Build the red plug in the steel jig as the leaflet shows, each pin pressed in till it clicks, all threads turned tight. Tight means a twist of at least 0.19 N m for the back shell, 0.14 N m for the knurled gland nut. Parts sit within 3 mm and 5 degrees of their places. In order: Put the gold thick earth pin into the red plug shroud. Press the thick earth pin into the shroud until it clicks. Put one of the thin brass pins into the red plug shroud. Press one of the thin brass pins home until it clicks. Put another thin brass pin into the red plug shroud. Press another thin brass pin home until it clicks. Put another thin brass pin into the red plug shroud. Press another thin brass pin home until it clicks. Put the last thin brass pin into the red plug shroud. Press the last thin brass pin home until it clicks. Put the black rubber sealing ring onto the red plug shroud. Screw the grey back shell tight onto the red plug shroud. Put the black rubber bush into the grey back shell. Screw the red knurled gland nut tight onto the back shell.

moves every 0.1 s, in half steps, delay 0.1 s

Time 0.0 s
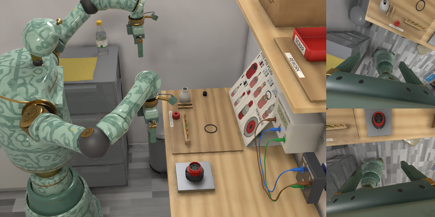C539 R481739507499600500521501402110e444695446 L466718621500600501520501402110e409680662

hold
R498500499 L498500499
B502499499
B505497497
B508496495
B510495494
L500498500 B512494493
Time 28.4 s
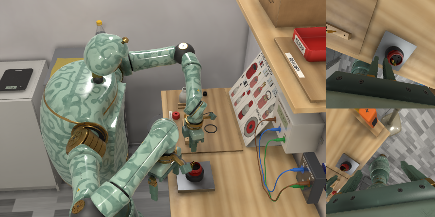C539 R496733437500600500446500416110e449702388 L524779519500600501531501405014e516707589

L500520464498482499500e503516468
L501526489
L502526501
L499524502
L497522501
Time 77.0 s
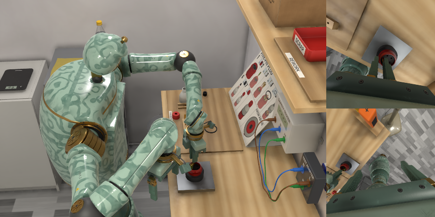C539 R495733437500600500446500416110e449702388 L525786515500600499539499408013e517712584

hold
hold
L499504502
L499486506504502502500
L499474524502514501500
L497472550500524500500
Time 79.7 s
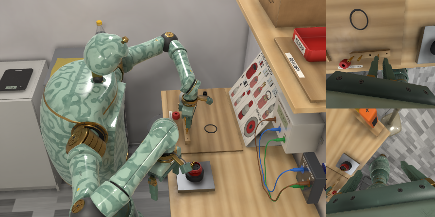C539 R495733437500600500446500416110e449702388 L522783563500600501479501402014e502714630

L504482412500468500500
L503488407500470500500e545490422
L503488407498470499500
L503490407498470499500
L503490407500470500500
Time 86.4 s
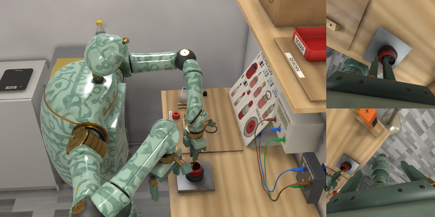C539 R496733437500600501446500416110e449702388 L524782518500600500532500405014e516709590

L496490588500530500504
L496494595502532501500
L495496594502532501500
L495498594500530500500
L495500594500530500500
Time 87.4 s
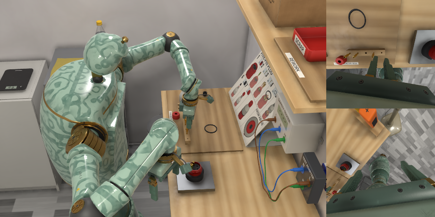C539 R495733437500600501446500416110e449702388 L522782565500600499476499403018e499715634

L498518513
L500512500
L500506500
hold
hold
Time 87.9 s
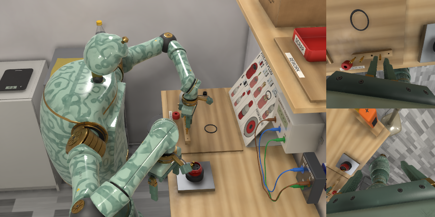C539 R496733437500600500446500416110e449702388 L522786568500600500470500404018e498717635

L498500499
hold
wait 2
L501488476500488500496
L501478449500474500500
L503476428501468498500
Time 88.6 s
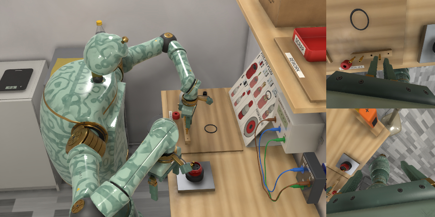C539 R495733437500600500446500416110e449702388 L522784565499600500476500403014e502715631

L503482414500468500500
L504486408500470500500
L503488407500470500500
L503488407498470499500
L503490407498470499500
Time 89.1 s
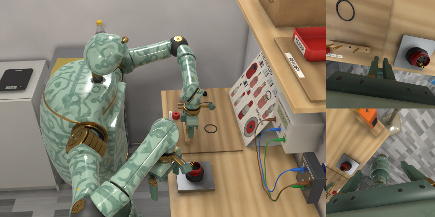C539 R496733437500600500446500416110e449702388 L523780541500600501506501400014e513709608

L505494406500470500500
L504496408500468500500
L503504420498468499500
L502512438498472499500
L501520467498484499500
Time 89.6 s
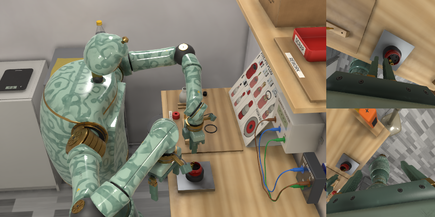C539 R496733437500600500446500416110e449702388 L524780517500600501534501406014e516707585

L500526491
L499526502
L499524502
L500522500
L500520500
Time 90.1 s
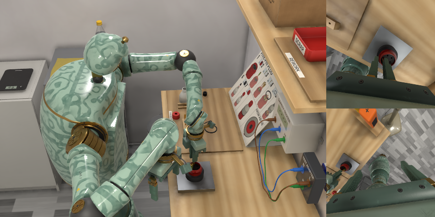C539 R495733437500600500446500416110e449702388 L524786515500600500539500408013e517710584

L500522500
hold
hold
L499522502
L499520502
L499504502
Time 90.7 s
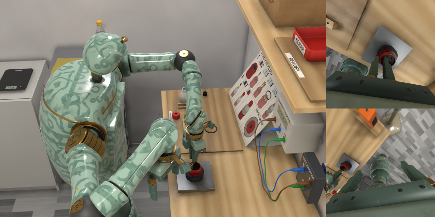C539 R495733437500600500446500416110e449702388 L524786515500600499538499408013e517711584

L500486504
L499474524502512501500
L495472549500524500500e497492555
L494482573500530500500e494500573
L496490588500532500504e488504586
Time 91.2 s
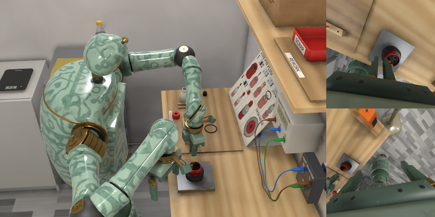C539 R495733437500600501446500416110e449703388 L524781524500600500525500403014e516709594

L497494593500532500500
L495496594500532500500
L494498596502532501500
L494500596502532501500
L494504596502530501500
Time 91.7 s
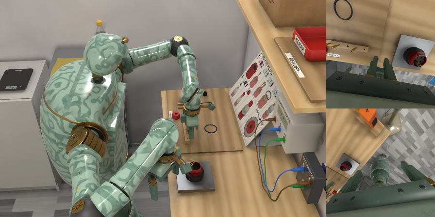C539 R496733437500600501446500416110e449702388 L523780549500600499495499400018e509711619

L496506592502530501500
L496510579500530500500
L496516561500530500500
L498520535503518499500
L498520513503506499500
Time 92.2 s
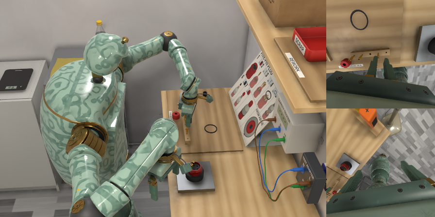C539 R495733437500600500446500416110e449702388 L522784568500600500471500404018e498715635

L500512500
L500506500
hold
hold
hold
L501488476500488500496
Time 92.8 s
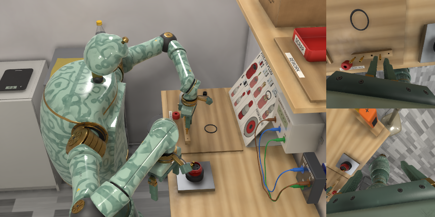C539 R496733437500600500446500416110e449702388 L522786568500600500470500404018e499716634

L501478449500474500500
L503478428500468500500
L503482414500468500500
L503486407500470500500
L503488407500470500500
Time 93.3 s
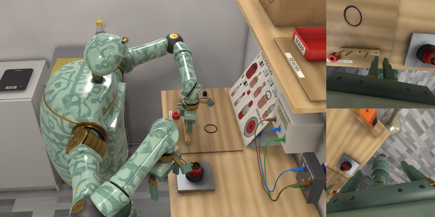C539 R496733437500600500446500416110e449702388 L523781551500600501494501400014e509710617

L504490408498470499500
L504490408498470499500
L503492407498470499500e521494412
L503496407500468500500
L503504420500468500500
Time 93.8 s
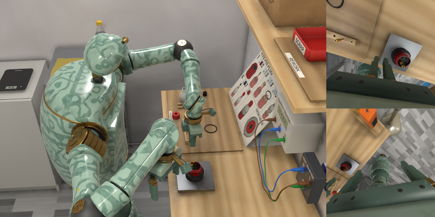C539 R496733437500600500446500416110e449702388 L524779526500600501523501403014e516707592

L502512438498472499500
L501520467498484499500
L500526491498494499500
L502526501
L501524503
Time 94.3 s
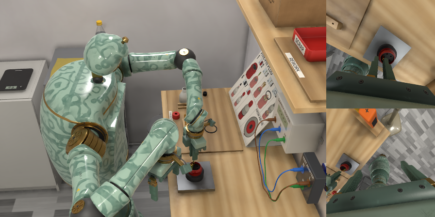C539 R496733437500600500446500416110e449702388 L524784515500600501539501408014e517710584

L499522502
L497520501
L497522501
hold
hold
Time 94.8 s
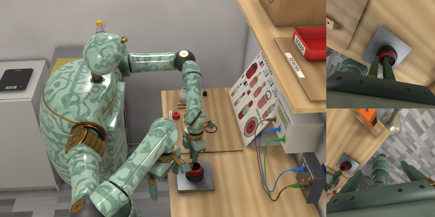C539 R495733437500600500446500416110e449702388 L525786515501600499539499408013e517711584

hold
L497504501
L497486505503502504500
L496474525502514501500
L497470550500526500500
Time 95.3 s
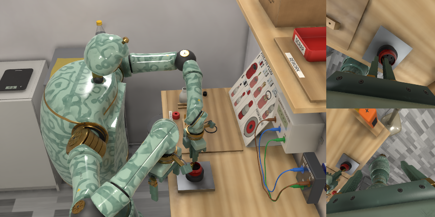C539 R496733437500600501446500416110e449702388 L525783517500600500535500406014e517709586

L496482574500530500500
L496490588500530500504
L496496592500532500500
L495496594502532501500e476514591
L494498596502530501500
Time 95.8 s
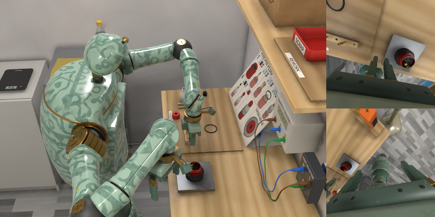C539 R496733437500600501446500416110e449702388 L523780539500600500507500400018e513710609

L496500597500530500500
L494502596500532500500
L494506591502532501500
L496512579502530501500
L497518563502528501500
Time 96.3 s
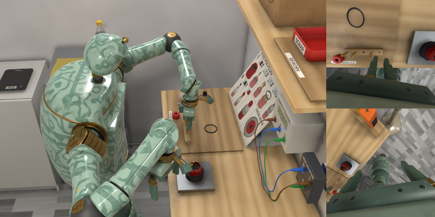C539 R495733437500600501446500416110e449702388 L522782564500600500478500402018e501714632

L498520535500518500500
L499518511
L500512500
L500506500
hold
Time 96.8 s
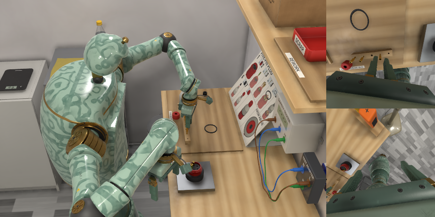C539 R496733437500600500446500416110e449702388 L522786568500600500471500404018e498717635

hold
hold
L501488476500488500496
L503478450502474501500
L503476428503470499500
L502482413500470500500
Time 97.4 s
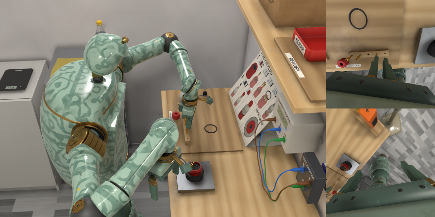C539 R496733437500600500446500416110e449702388 L522783561499600500483500402014e504713627

L503486407500468500500
L504488408500468500500
L504490405498470499500
L504492405498470499500
L503492407498470499500
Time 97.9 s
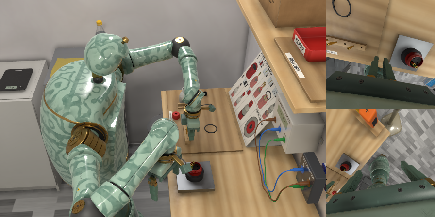C539 R496733437500600500446500416110e449702388 L523780536500600501511501401014e514708603

L504496410500470500500
L504504421500470500500
L503512437498470499500
L502520465498482499500
L500526491498494499500e503524490
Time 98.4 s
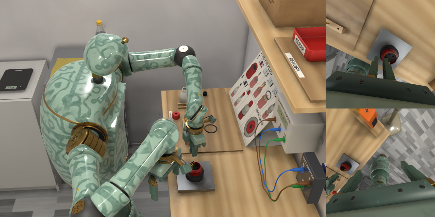C539 R496733437500600500446500416110e449702388 L524781515500600501538501408014e516707584

L499526502e503526504
L499524502
L500522500
L500520500
L499522502
